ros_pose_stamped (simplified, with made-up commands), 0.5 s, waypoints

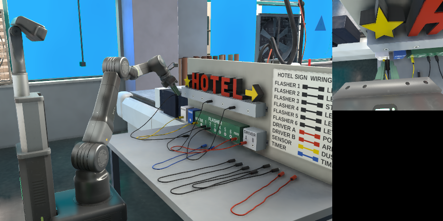R 683 373 1081, 57 0 -82, 0 -100 0, 12. Base. Camera -210 -1261 1383, 44 87 -21, 89 -45 -2
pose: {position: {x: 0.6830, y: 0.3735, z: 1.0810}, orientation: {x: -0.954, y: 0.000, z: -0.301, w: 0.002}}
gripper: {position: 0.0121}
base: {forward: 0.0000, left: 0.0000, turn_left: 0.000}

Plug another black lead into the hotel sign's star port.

pose: {position: {x: 0.6873, y: 0.3737, z: 1.0804}, orientation: {x: -0.953, y: 0.000, z: -0.302, w: 0.002}}
gripper: {position: 0.0000}
base: {forward: -0.0001, left: 0.0000, turn_left: 0.000}
